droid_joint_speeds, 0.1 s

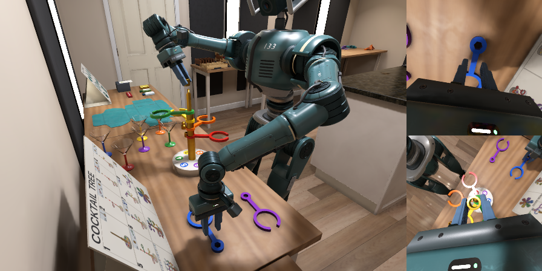R joints 104 20 -87 77 -50 93 -74, 438 -6 369, -36 35 -86, 70 71 0, 27. L joints 83 46 -113 68 -83 62 110, 531 362 40, 0 0 -100, 100 -1 0, 28. Torso joints 467. Base. Camera 741 766 566, -38 -80 -46, -90 44 -2

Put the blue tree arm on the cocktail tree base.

[-0.07, -0.01, -0.03, 0.08, -0.06, -0.10, 0.03, 1.00, -0.14, -0.14, -0.02, -0.20, -0.02, -0.06, 0.07, 0.75, 0.000, 0.000, 0.000, 0.00]
